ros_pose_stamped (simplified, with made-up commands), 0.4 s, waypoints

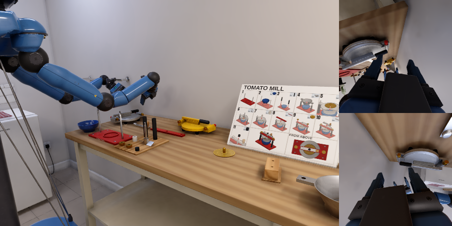R 730 -144 150, 28 69 -67, -94 6 -34, 70. L 745 102 144, 36 -72 -59, 83 -5 56, 70. Base. Camera -242 -1344 403, 68 70 -22, 71 -71 -5
right_pose: {position: {x: 0.7300, y: -0.1439, z: 0.1503}, orientation: {x: -0.672, y: 0.617, z: 0.141, w: 0.384}}
right_gripper: {position: 0.0700}
left_pose: {position: {x: 0.7455, y: 0.1022, z: 0.1441}, orientation: {x: 0.720, y: 0.527, z: -0.078, w: 0.445}}
left_gripper: {position: 0.0698}
base: {forward: 0.0000, left: 0.0000, turn_left: 0.000}

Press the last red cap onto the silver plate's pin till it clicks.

right_pose: {position: {x: 0.7303, y: -0.1441, z: 0.1500}, orientation: {x: -0.675, y: 0.617, z: 0.136, w: 0.381}}
left_pose: {position: {x: 0.7453, y: 0.1035, z: 0.1476}, orientation: {x: 0.720, y: 0.524, z: -0.082, w: 0.447}}
base: {forward: 0.0001, left: 0.0001, turn_left: 0.000}
